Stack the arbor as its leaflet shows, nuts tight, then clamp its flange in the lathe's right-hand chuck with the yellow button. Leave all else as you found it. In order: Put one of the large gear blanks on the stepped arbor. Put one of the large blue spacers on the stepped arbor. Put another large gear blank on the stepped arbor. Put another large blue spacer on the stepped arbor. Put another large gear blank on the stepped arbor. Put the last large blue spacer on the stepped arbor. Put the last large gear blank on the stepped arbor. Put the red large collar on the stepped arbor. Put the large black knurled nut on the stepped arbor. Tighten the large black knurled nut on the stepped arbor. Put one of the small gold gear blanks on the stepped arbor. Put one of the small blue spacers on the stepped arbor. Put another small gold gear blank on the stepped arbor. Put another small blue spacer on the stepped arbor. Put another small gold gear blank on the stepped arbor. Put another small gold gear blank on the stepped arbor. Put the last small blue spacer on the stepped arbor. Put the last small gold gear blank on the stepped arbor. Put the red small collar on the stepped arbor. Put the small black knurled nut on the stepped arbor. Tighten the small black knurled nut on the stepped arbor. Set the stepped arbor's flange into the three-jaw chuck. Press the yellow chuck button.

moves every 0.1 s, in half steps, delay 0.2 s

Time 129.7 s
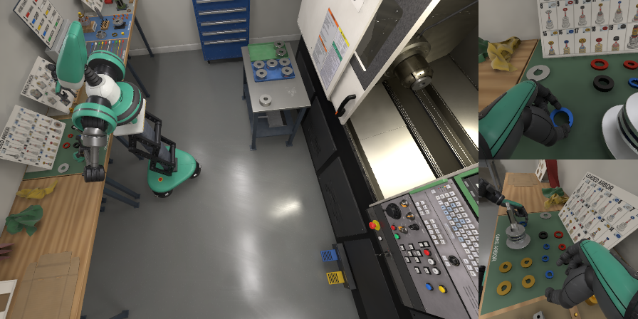C565 R168790517544587477454500411028t515517624i515577625m506544574r490540566l479539559e238742557 L198833417477587544589501546018t516476624i516431625m506456567r490458560l478459554e286761349

L503402543502530498500t500490498i501510498m500499498r500499498
L502398545500530498500t500488497i501512497
L502398547500530500500t501485496i502514496e467458488
L502398547500532500500t501484496i502516495
L502404545502532498500t501483496i502517495
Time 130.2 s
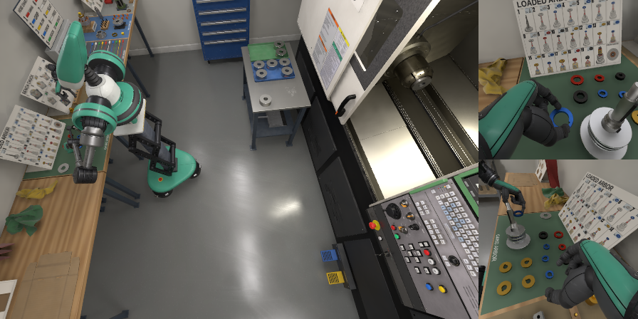C565 R168790517544587477454500411028t515517624i515577625m506544574r490540566l479539559e238742557 L199807426487587548596500527018t515476624i516431625m506455563r490457556l478458551e282752343

L503410541502528498500
L502424534500522500500
L501444526500518500500t501485496i501514496
L500468514t501492498i501508498m500500499
L500486504t500494499i500506499
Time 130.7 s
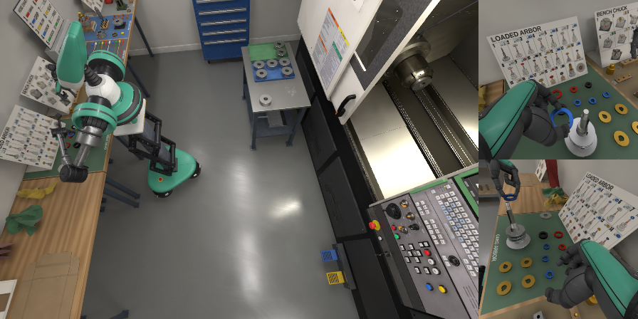C565 R168790517544587477454500411028t515517624i515577625m506544574r490540566l479539559e238742557 L200784437499587550600500502018t515476624i516431625m506455563r490457556l478458551e273743342

L500496500502502500500
hold
hold
hold
L502500518
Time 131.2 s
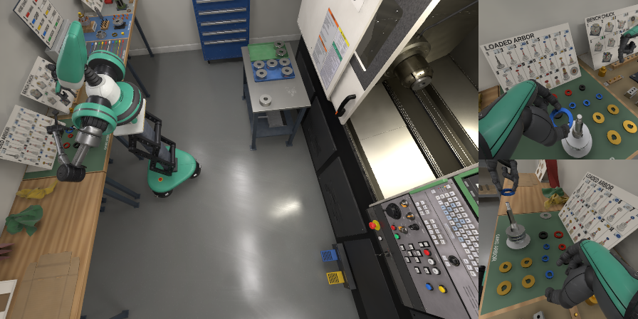C565 R168790517544587477454500411028t515517624i515577625m506544574r490540566l479539559e238742557 L200779439501586550600500497019t515476624i515431625m506455562r490457556l478458551e272742342

L501502536498498500500
L502506549
L502514549
L502534532e483520522
L502556514e499518512
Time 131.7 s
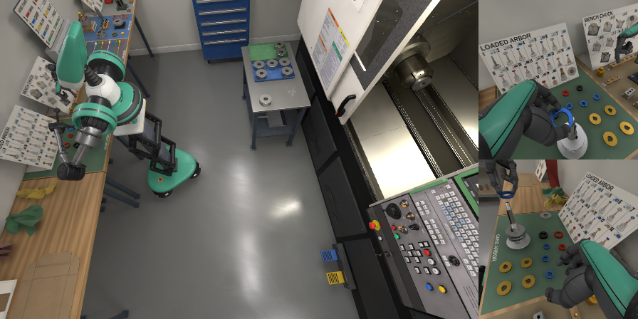C565 R168790517544587477454500411028t515517624i515577625m506544574r490540566l479539559e238742557 L200780445501587550600500498019t515476624i515431625m506455562r490457556l478458551e268745346

L502574502t501492498i501507498
L502578500t501494499i501506499
L502570498
L502556498500500500500
L500542500
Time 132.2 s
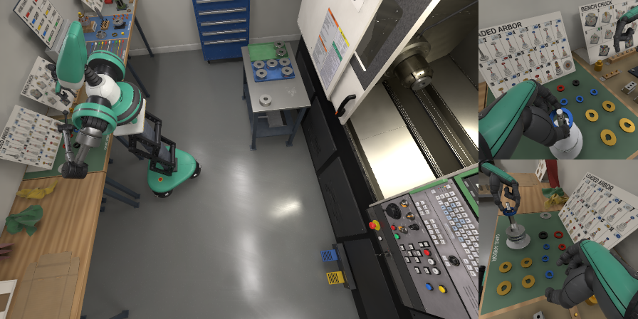C565 R168790517544587477454500411028t515517624i515577625m506544574r490540566l479539559e238742557 L200795449501587550600500498019t515476624i515431625m506455562r490457556l478458551e267751350

L500534500
L500528500
L502524498
L500514500
L500504500
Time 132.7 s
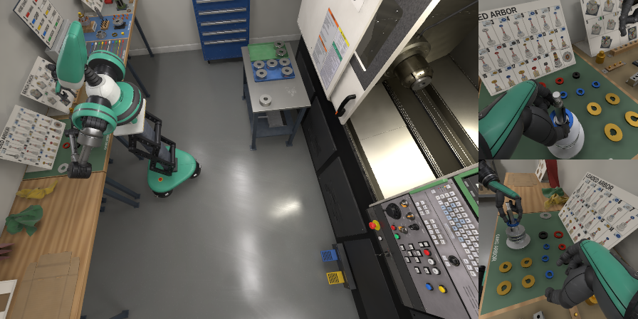C565 R168790518544587477453500411028t515517624i515577625m506544574r490540566l479539559e238742557 L200806449502587550600500498019t515476624i516431625m506455562r490457556l478458551e270756352

hold
hold
L500502500
L500506498
L502510500
L502512500
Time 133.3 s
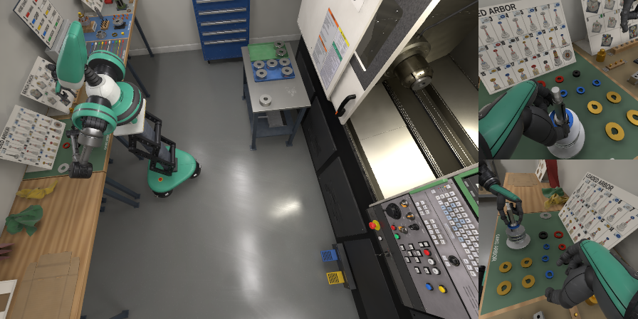C565 R168790517544587477454500411028t515517624i515577625m506544574r490540566l479539559e238742557 L200808449501587550600500498019t515476624i516431625m506455562r490457556l478458551e270756352

L502512500
L500512500t501492498i501509498
L500510500t501490498i501511497
L500510498t500494498i500506498
L502512498
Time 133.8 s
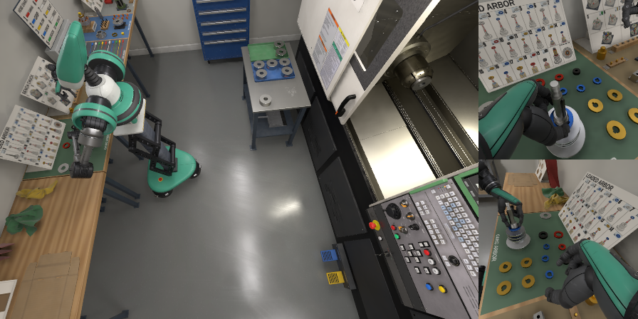C565 R168790518544587477454500411028t515517624i515577625m506544574r490540566l479539559e238742557 L200811449502587550600500498018t515476624i516431626m506455562r490457556l478458551e270757353

L502512498
L500512500
L500510500t500493499i501509498
L502508498t500490498i501511498
L502508498t501488497i502513497
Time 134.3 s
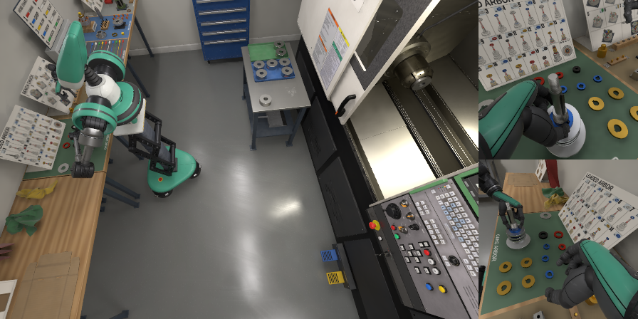C565 R168790518544587477454500411028t515517624i515577625m506544574r490540566l479539559e238742557 L200814449501587550600500498019t516476624i515430625m506455562r490457556l478458551e271759353

L500500500t500485496i502515496
Li502516496
hold
hold
hold
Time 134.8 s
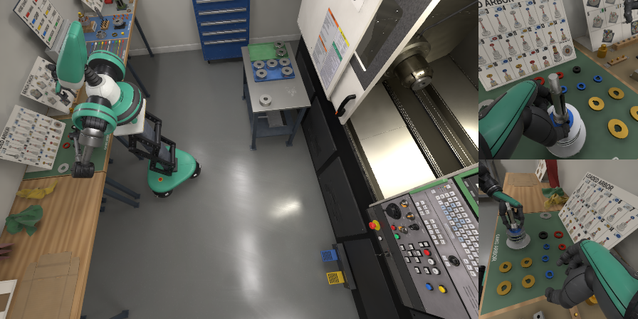C565 R168790518544587477454500411028t515517624i515577625m506544574r490540566l479539559e238742557 L200814449501587550600500498018t516476624i516430625m506455562r490457556l478458551e271759353

hold
Lt500486497i501514496m500500501
Lt500498500i500503500m500501504r500502502l500500501
Lt499516501i499485501m500502508r500501504l501502506
Lt499525501i499475501m500501507r500502509l501502507
Lt499528500i499471500m500500506r500502508l501502506
Lt500516499i500484499m500499505r500501505l500501504
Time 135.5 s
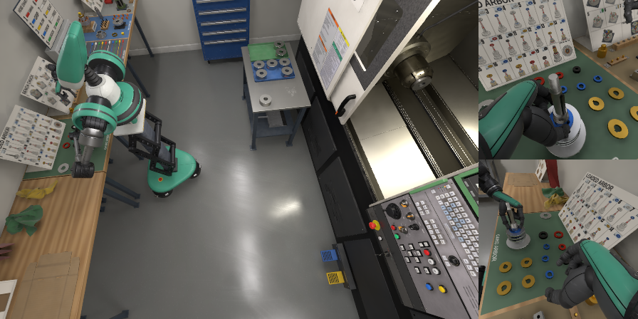C565 R168790517544587477454500411028t515517624i515577625m506544574r490540566l479539559e238742557 L200814449501587550600500498026t515481625i515425626m506457568r490458559l479459554e271759353

L500498500t500505499i500496499m500500504r500500502
Lr500500501
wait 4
L500496498
L501484494
L500476484
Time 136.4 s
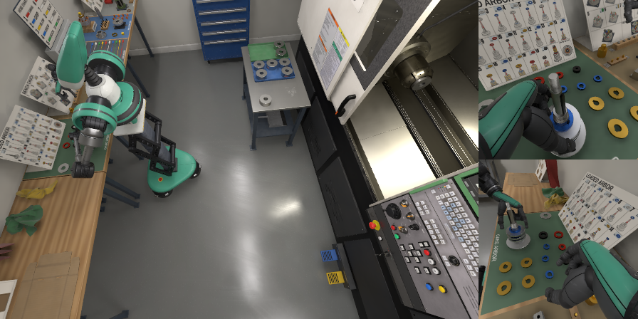C565 R168790517544587477454500411028t515517624i515577625m506544574r490540566l479539559e238742557 L200814449501587550600500498057t515502624i514404625m506457574r490460566l479461560e271759353

L499478460
L494486433500496500500
L484494419500482500500
L472506418500466500500
L459518426500452500500
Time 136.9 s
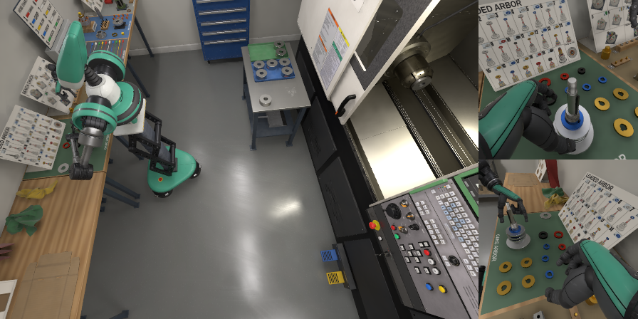C565 R168790518544587477453500411028t515517624i515577625m506544574r490540566l479539559e238742557 L200810441501587550600500499057t515502624i514404625m506457574r490460566l479461560e274754348

L448526431500440500500e510526515
L443528436500434500500e499534526
L443528436500432502500e492538535
L444530434498432502500
L442530434498432502500
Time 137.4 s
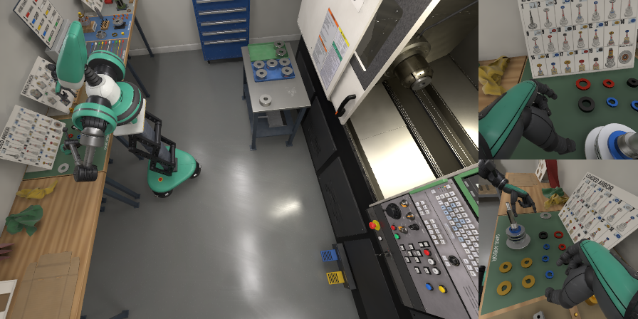C565 R168790517544587477453500411028t515517624i515577625m506544574r490540566l479539559e238741557 L188814422480587546591499541057t515502624i514404625m506457574r490460566l479461560e279757348

L441528436498432500500
L443528438500434500500
L445526443498436502500e456524563
L450524449498442502500e454514561
L462518463498456502500
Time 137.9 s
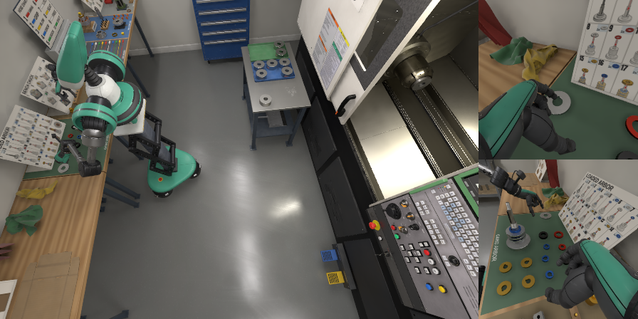C565 R168790517544587477454500411028t515517624i515577625m506544574r490540566l479539559e238742557 L174821406460587529558499582057t515502624i514404625m506457574r490460566l479461560e273767361

L477510477500472500500
L489504489
L496500498498496500500
hold
hold
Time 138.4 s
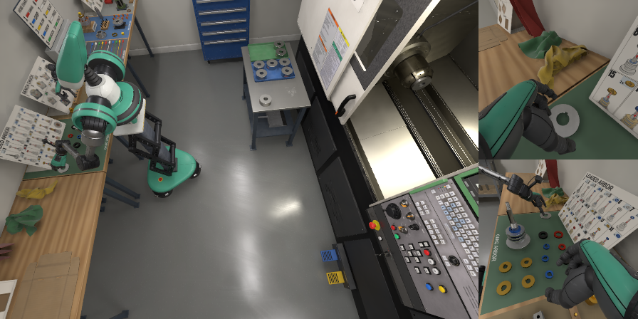C565 R168790518544587477454500411028t515517624i515577625m506544574r490540566l479539559e238742557 L164826395452587512523499597057t515502624i514404625m506457574r490460566l479461560e265769371

L499510496
L495522491
L494536487
L494540487
L497536492502498502500
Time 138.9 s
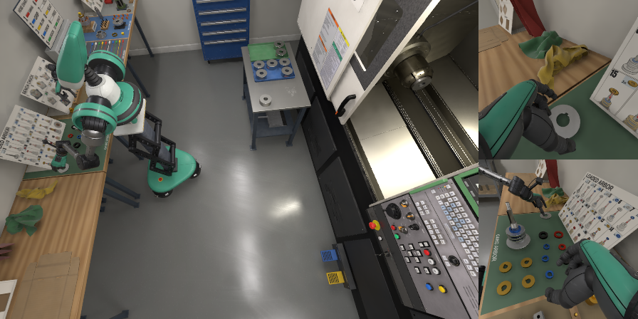C565 R168790518544587477454500411028t515517624i515577625m506544574r490540566l479539559e238742557 L163828394452587511522500598057t515502624i514404625m506457574r490460566l479461560e265769372

L498526498
L500514500500500500500
hold
hold
Lt500496500i500502500
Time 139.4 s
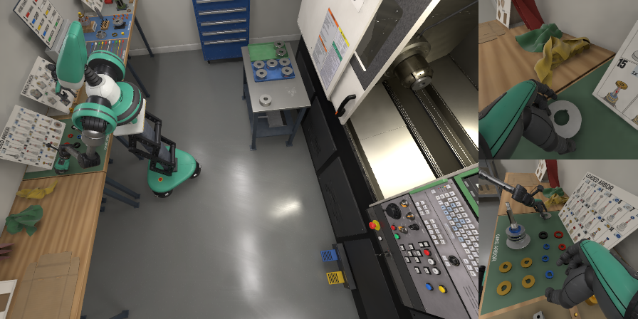C565 R168790517544587477454500411028t515517624i515577625m506544574r490540566l479539559e238742557 L162836392451586511522500598057t515502624i514404625m506457574r490460566l479461560e264771375

Lt500494500i500505500
hold
Lt500495500i500504500
Lt500499500i500505500
Lt500499500i500501500
Lt500492501i501507501m500500499r500500499l500500499
Lm500500497r500500498l500500498
Lt500491500i501507500r500500497l501500497
Li500506500m500500497
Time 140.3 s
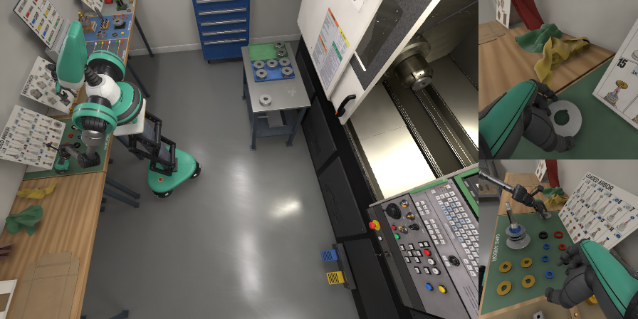C565 R168790517544587477454500411028t515517624i515577625m506544574r490540566l479539559e238742557 L162836392451587511522500598048t515496624i515410625m506457574r490460566l478461560e264770375

Lt500493500i500505500m500500498r500499498l501499498
Lt499492500i500508500m500500498r500499498
Lt499491499i500509499m500500498r500499498l500499498
L500500500t499490499i500510499m500500497r500499498
L500486500t499489499i500511499r500499498l500500498
L502466500500502500500t500488499i501512499m500499498r500499498
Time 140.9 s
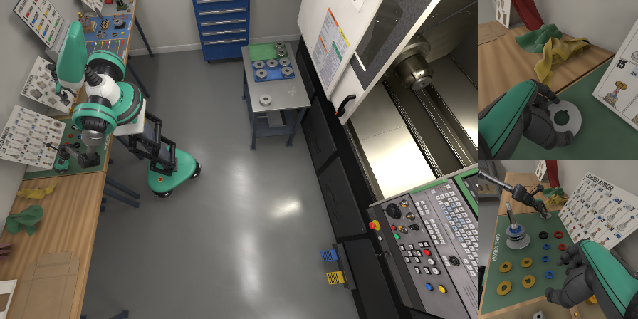C565 R169790517544587477454500411028t515517624i515577625m506544574r490540566l479539559e238742557 L162835392451586511522500598038t516489625i516416626m506457570r490459562l479460556e264770375

L503450506500512500500t500486498i501513499m500499498r500500498l500499498
L506446515500524500500t501485498i501514499e514482455
L509452523500540500500t501484498i501516499m500500498r499500498e519478446
L512460532500552500500t501483498i501517498r499499498l500500499e524476440
L515464538500562500500t501482498i501518498m500500498e526472441
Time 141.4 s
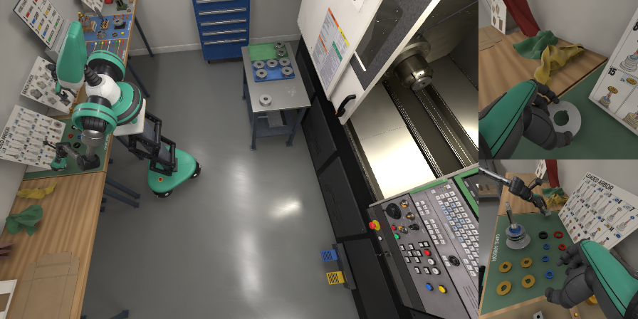C565 R168790517544587477454500411028t515517624i515577625m506544574r490540566l479539559e238742557 L163828393452587514527500596038t515489624i515416626m506456566r490458559l479459553e266769369

L515462540502564500500e521466444
L515462540502566500500e514460449
L513464540500566498500t501481498r500499499l500499499
L513462540500566500500
L513460542502566500500
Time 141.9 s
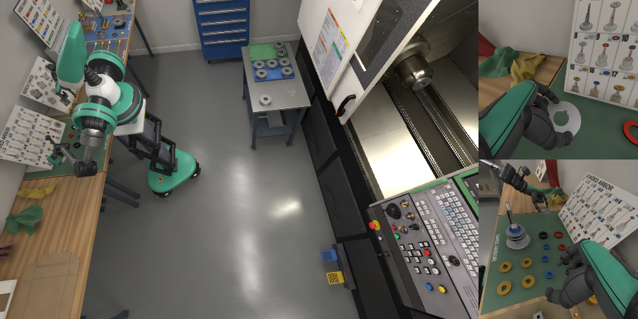C565 R168790517544587477453500411028t515517624i515577625m506544574r490540566l479539559e238741557 L167817404466587537573500568038t515489624i515416626m507456564r490458557l478459552e271761355

L515462544502568498500
L513462544502568498500
L511462542502566498500
L511460542500566500500
L511460544500566500500
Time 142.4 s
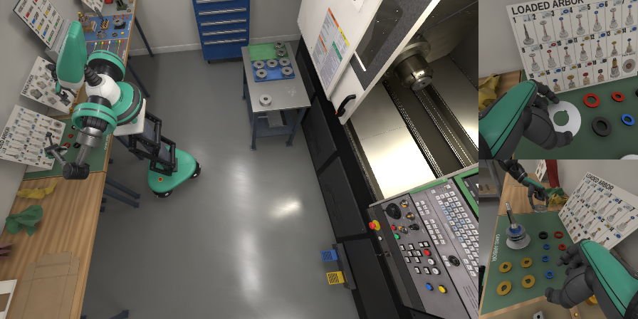C565 R168790517544587477454500411028t515517624i515577625m506544574r490540566l479539559e238742557 L171809415490587548598500521038t515488625i515416626m507456563r490457556l478458551e269749348

L512460546502566500500
L512460548502566498500
L512458550502566500500
L514458550502566500500
L514460548502566500500
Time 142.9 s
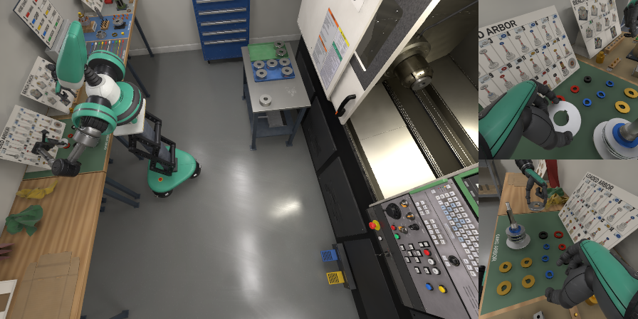C565 R168790517544587477454500411028t515517624i515577625m506544574r490540566l479539559e238742557 L176799427521587545591500459038t515488625i515416626m507456563r490457556l478458551e259743351

L514462548500566498500
L514462550500566498500e438480575
L516462550500566500500e437472581
L516462548500566500500
L516462546500562500500
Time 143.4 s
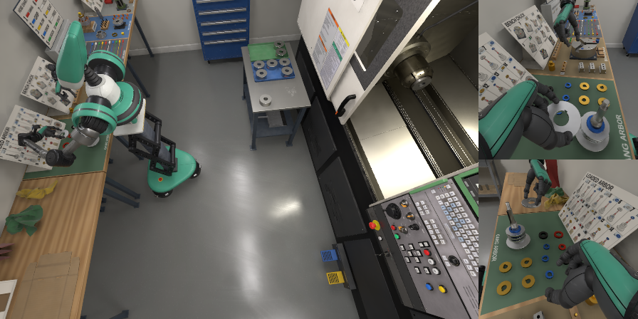C565 R168790517544587477454500411028t515517624i515577625m506544574r490540566l479539559e238742557 L181789439543586527553500415038t515488625i515416626m507456563r490457556l478458551e245742367

L515466544500556500500
L512474534498542500500
L509482521498528500500
L505492509500514500500
hold
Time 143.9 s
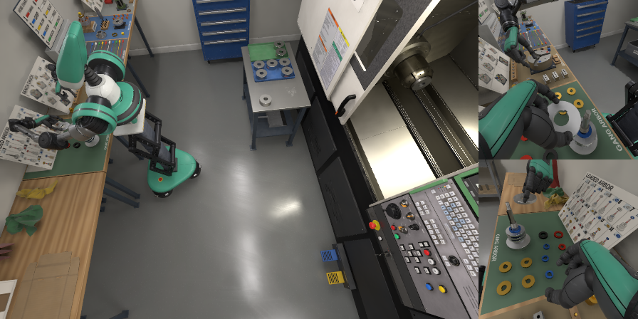C565 R168790518544587477454500411028t515517624i515577625m506544574r490540566l479539559e238742557 L184781448550587504507501400038t515488625i515416626m507456563r490457556l478458551e234735389

hold
hold
L516498500
L532500500
L553502497
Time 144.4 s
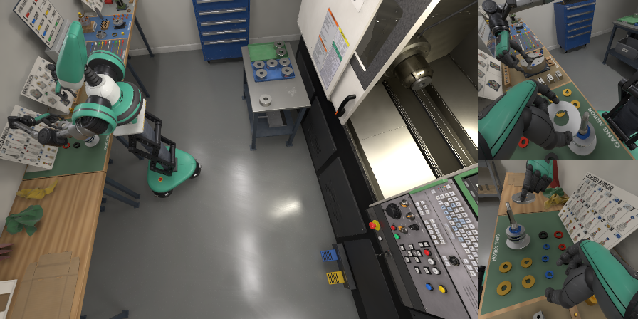C565 R168790517544587477454500411028t515517624i515577625m506544574r490540566l479539559e238742557 L185780450550587500498500400038t515488625i515416626m507456563r490457556l478458551e233734393

L565504496498498500500e525520429
L557510495
L539522497
L518544500
L506564501
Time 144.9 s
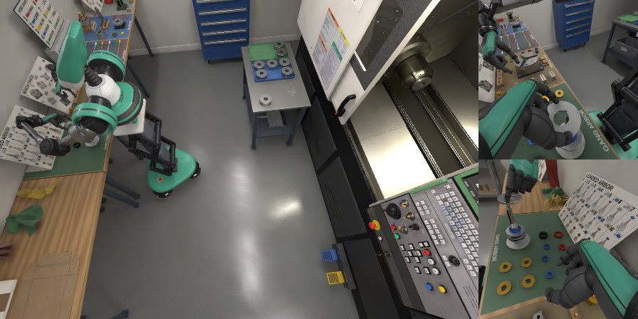C565 R169790517544587477454500411028t515517624i515577625m506544574r490540566l479539559e238742557 L197781449550587499499499400038t515488625i515416626m507456563r490457556l478458551e238738378

L500574500
L500574498
L502562500
L502546500
L500534500
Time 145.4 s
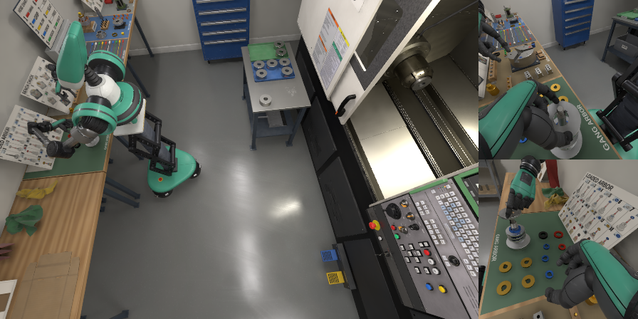C565 R168790518544587477454500411028t515517624i515577625m506544574r490540566l479539559e238742558 L200796449550586499499499400038t515488625i515416626m507456563r490457556l478458551e241745379

L500528500
L500526500e499502508
L500520500
L500512498
hold
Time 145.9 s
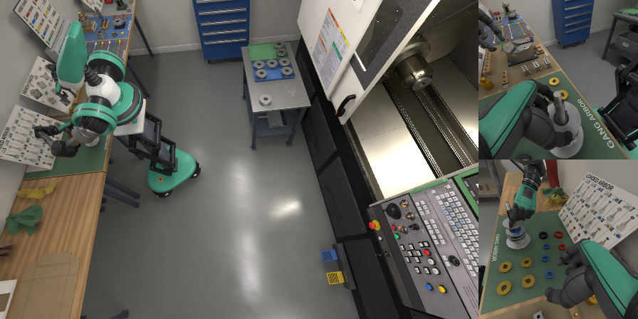C565 R168790518544587477453500411028t515517624i515577625m506544574r490540566l479539559e238742557 L200806449550586499499499400038t515488625i515416626m507456563r490457556l478458551e241749382

hold
hold
L500500500
L500504500
L500508502
L500510502
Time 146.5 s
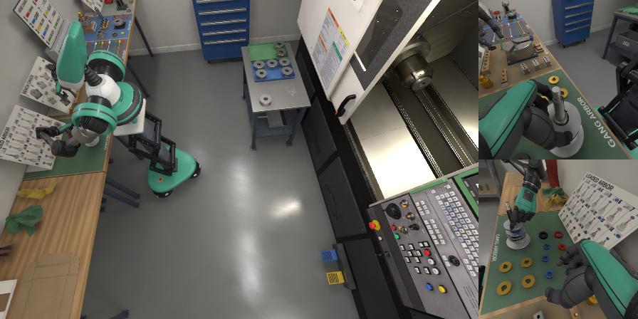C565 R168790517544587477454500411028t515517624i515577625m506544574r490540566l479539559e238742557 L200808449550587499499499400038t515488625i515416626m507456563r490457556l478458551e241749383

L500510500
L500510500
L500508500
L500508500
L500510500
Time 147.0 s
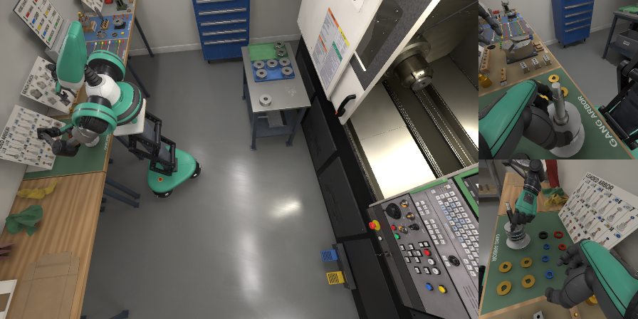C565 R168790518544587477454500411028t515517624i515577625m506544574r490540566l479539559e238742557 L200810450550587499499499400038t515488625i515416626m507456563r490457556l478458551e241750384

L500510500502502500500
L500506500
hold
L500500500
hold
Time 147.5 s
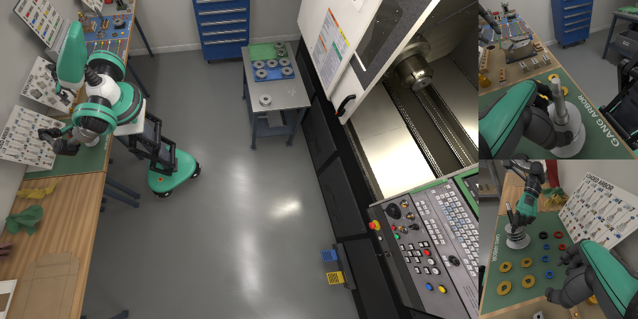C565 R169790517544587477454500411028t515517624i515577625m506544574r490540566l479539559e238742557 L199812450550587500499501400038t516489625i516416626m507456563r490457556l478458551e241750386

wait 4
Lt500482497i501517498
Lt499490499i500510499m500500503r500502502l500500501
Lt499501500i499500500m500502507r500501503l501502505
Lt499506500i500495500m500501508r500502505
Lt499507500i500494500m500501507r500501504
Lt499508500i500493500m500499505
